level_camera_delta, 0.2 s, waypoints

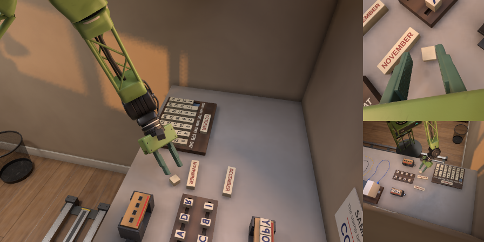R -21 654 539, 46 72 -52, -75 1 -66, 39. Base. Camera 702, 0 64 77, 100 0 0

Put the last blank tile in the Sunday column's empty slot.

R506511483499507499500 B500500500
